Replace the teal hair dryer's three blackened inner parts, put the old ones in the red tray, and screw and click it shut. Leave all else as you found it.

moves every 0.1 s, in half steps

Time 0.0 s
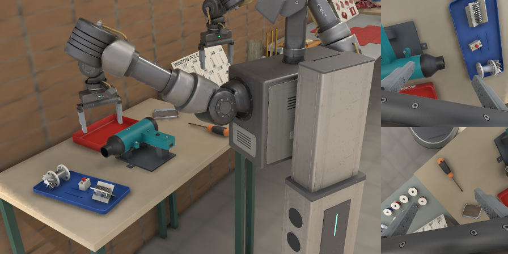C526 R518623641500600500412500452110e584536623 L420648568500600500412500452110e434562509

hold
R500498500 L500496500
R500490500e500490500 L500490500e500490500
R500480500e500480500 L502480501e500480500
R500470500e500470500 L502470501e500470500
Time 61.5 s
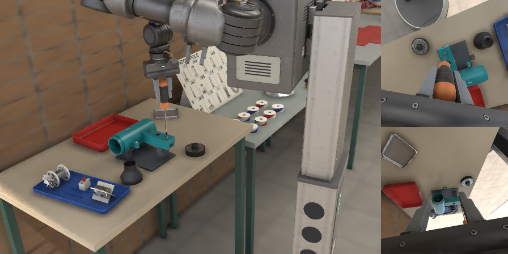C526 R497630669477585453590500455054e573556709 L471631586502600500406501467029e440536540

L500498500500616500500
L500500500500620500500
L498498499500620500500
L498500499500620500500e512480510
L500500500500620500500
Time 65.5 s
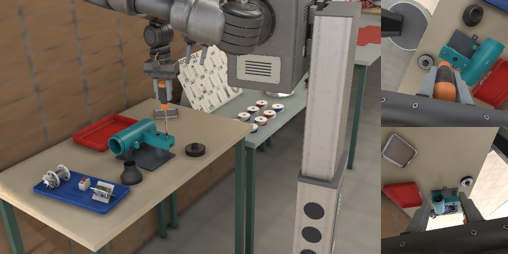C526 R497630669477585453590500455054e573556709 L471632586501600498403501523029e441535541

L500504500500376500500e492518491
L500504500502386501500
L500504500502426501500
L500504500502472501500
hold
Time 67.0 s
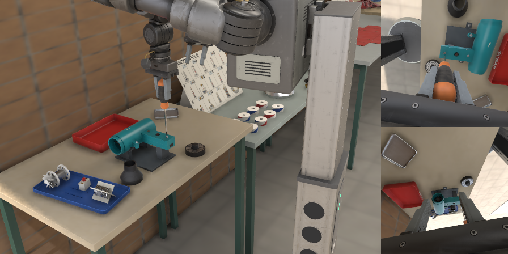C526 R497630669477585453590500455054e573556709 L471631586501600499435501576029e442531541

L500498500500620500500
L502498501500620500500
L500500500500620500500e510482507
L500500500500620500500
L500498500502618501500
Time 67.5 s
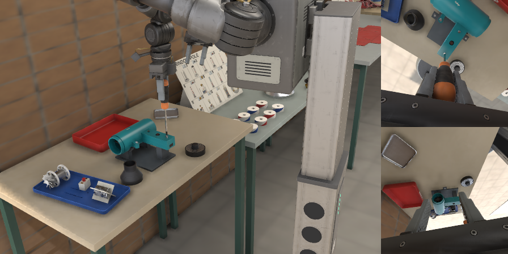C526 R497630669477585453590500456054e573556709 L471631586499600499539501592029e444527543

L500498500502620501500e508482502
L500500500500620500500
L502500499500620500500
L502500501500620500500e508484502
L500500500500620500500
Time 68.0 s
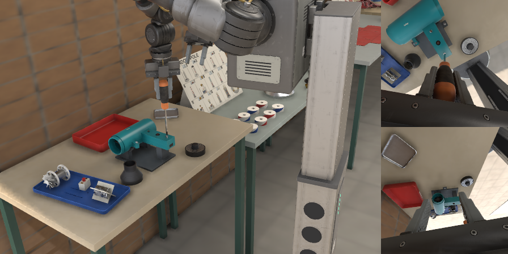C526 R497630669477585453590500455054e573556709 L471631586499600501600501504029e446523544

L501498498500618500500
L501498498500620500500e510482503
L501500498500614500500
L501506498500588500500
L500512500500550500500
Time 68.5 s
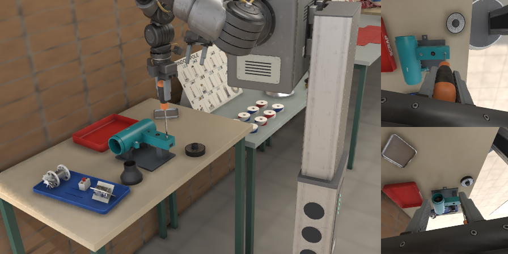C526 R497630669477585453590500456054e573556709 L471632586500600502557501418029e448520545

L498508499500496500500
L499504502500444500500e498506501
L500504500500408500500
L500504500500388500500
L500504500502380501500e489518495
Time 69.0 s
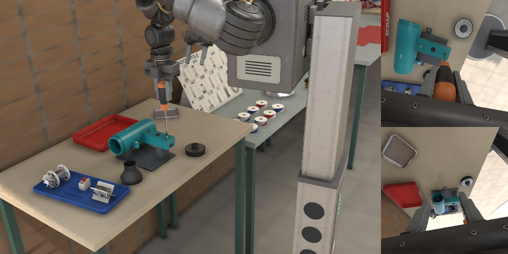C526 R497630669477585453590500455054e573556709 L471632586499600501585501447029e447522545

L498504499502378501500
L500504500502376501500
L500504500501376498500e491516495
L498504499501378498500
L500504500500376500500
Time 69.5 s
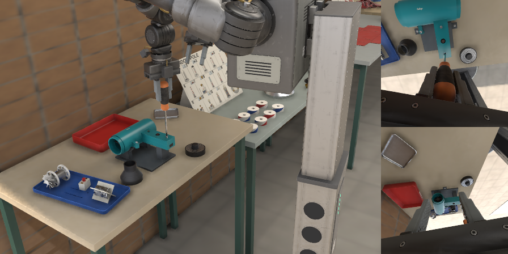C526 R497630669477585453590500456054e573556709 L471632586499600500578501562029e445526544

L500504500500378500500
L500504500502378501500e491520495
L500504500502376501500
L500504500502376501500
L498504499502376499500e490520491
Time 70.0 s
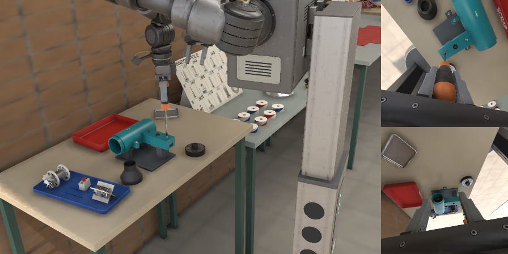C526 R497630669477585453590500455054e573556709 L471632586499600498478502597029e443531543

L498504499502378499500
L500504500502378501500
L500504500500376500500
L500504500500376500500e490522491
L500504500500378500500
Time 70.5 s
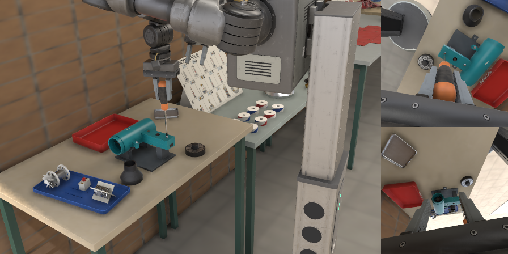C526 R497630669477585453590500455054e573556709 L471632586501600498406502533029e440536541

L500504500500376500500
L500504500502384501500e492518491
L501504498502428501500
L500504500500472500500
L500504500500492500500
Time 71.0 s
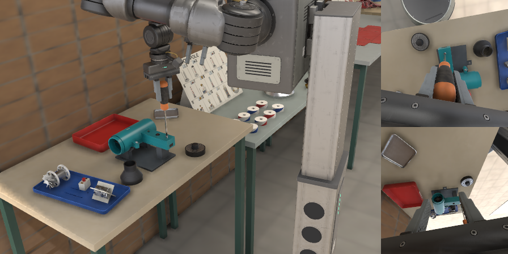C526 R497630669477585453590500455054e573556709 L471632586502600500414501449029e439539539

hold
hold
L498496499500516500500
L498490499500540500500
L500490500501574498500
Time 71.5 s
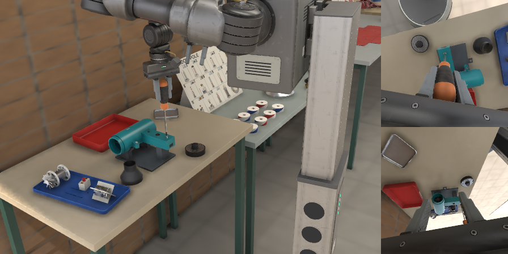C526 R497630669477585453590500455054e573556709 L471631586501600499408501461029e439538539

L500496500500602500500e505478504
L500498500500616500500
L500498500500618500500
L500500500500620500500e510480509
L500500500500620500500
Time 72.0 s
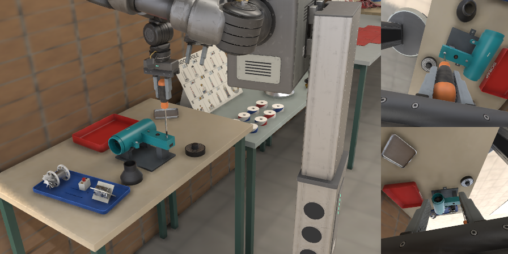C526 R497630669477585453590500455054e573556709 L471631586501600498420502560029e441533541

L500500500500618500500
L500498500502620501500
L500498500502620501500e509480505
L500500500500620500500
L500500500500618500500
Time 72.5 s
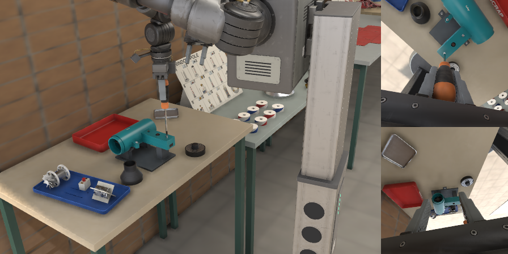C526 R497630669477585453590500456054e573556709 L471631586499600499518501598029e444528543

L500500500500618500500e509480505
L500500500500620500500
L500498500500620500500
L501498498500620500500
L502500499500620500500e510482503
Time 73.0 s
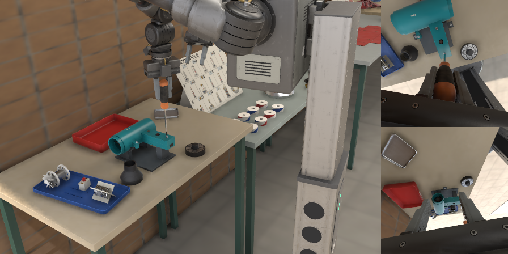C526 R497630669477585453590500455054e573556709 L471631586499600501596501528029e445524544

L502500501500620500500
L500498500500620500500
L501498498500620500500e508484502
L501502498500614500500
L500506500501586498500
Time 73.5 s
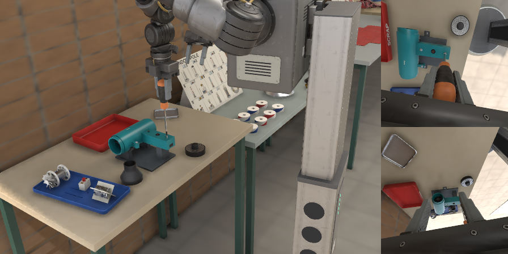C526 R497630669477585453590500455054e573556709 L471631586500600502568501426029e448520545

L500510500501552498500
L500508500500496500500
L500504500500446500500e499506502
L500504500500408500500
L500504500500388500500
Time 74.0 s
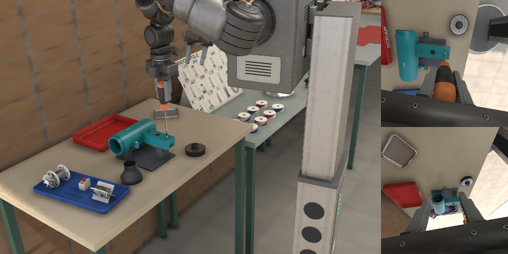C526 R497630669477585453590500456054e573556709 L471632586500600501578501438029e447521545

L500504500500380500500
L498504499502378501500e489516495
L498504499502378501500
L500504500500376500500
L500504500500378500500e492518498
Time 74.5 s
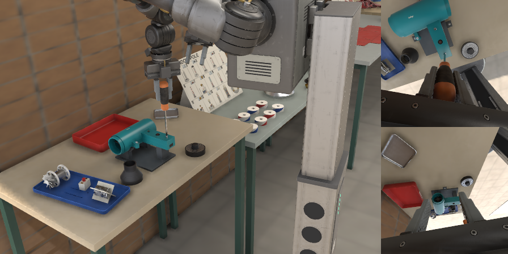C526 R497630669477585453590500455054e573556709 L471632586498600500590501543029e445526544

L500504500502376501500
L500504500502376501500
L498504499501378498500e490518493
L498504499502376499500
L500504500502376501500
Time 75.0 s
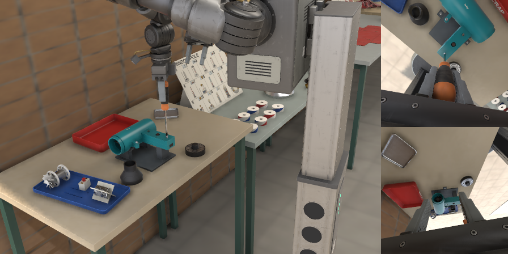C526 R497630669477585453590500455054e573556709 L471632586499600499500501600029e443530543

L500504500500378500500
L500504500500378500500e492518493
L500504500502378501500
L500504500502378501500
L500504500502376501500e490522491
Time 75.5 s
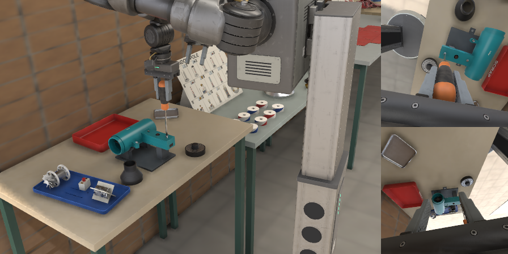C526 R497630669477585453590500455054e573556709 L471632586500600498410501544029e441535541

L500504500502376499500
L500504500502376499500
L500502500500384500500e492518491
L500502500500426500500
hold
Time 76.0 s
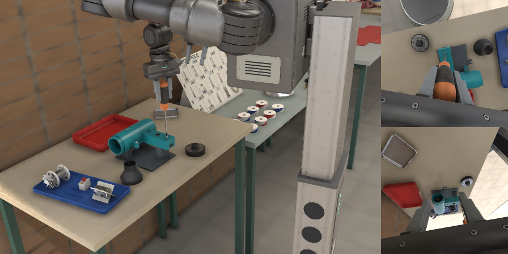C526 R497630669477585453590500455054e573556709 L471632586502600500413501450029e439539539

hold
hold
L498498499
L498494499500502500500
L498488501500516500500
L497484503502534501500
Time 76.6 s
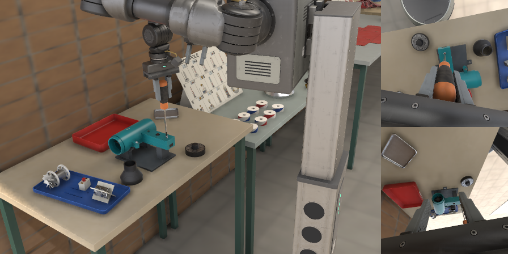C526 R497630669477585453590500455054e573556709 L470631586502600500412501453029e439539539

L494486505502560501500
L492490506502582501500e506478502
L489494507502596501500e506476502
L487496509502604501500e507480504
L489498509502606501500e508482507
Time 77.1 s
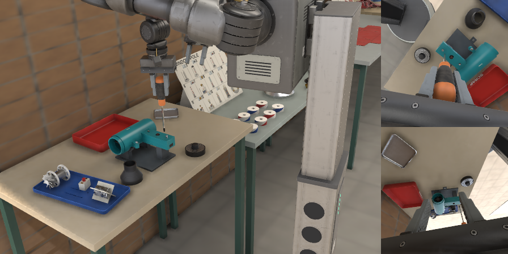C526 R497630669477585453590500455054e573556709 L468629588502600500404501527029e440533539

L487498509502608501500
L487498509502606501500
L487498509502608501500
L489498509502608501500e512478510
L489498507502608501500
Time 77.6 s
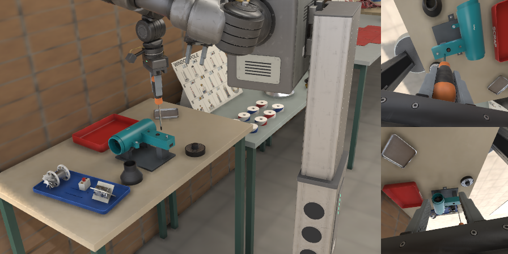C526 R497630669477585453590500455054e573556709 L465628590502600500470500595029e442529541

L489498509502610501500
L489498509502608501500
L487498509502608501500e514478510
L488498507502608501500
L489498507502608501500
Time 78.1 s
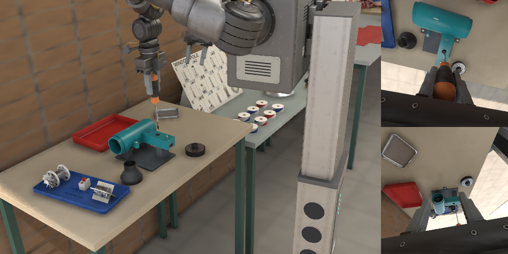C526 R497630669477585453590500455054e573556709 L462628592502600500565499576029e445524543

L487498509504608501500
L489498509504610501500e516478511
L489498509502610501500
L487496509501608502500
L488498507501608502500e505498506
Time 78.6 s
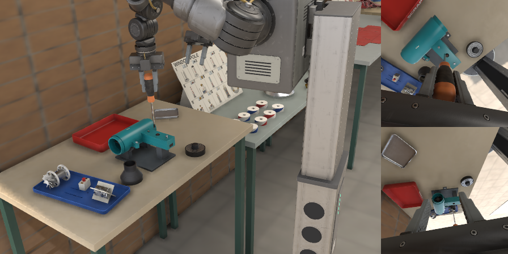C526 R497630669477585453590500455054e573556709 L459628595502600501600499495029e449519546

L487498509502608501500e501502502
L487498509502608501500e499506502
L488498507502608501500e501502502
L489498507502606501500e499504502
L491498508501598502500e503500505
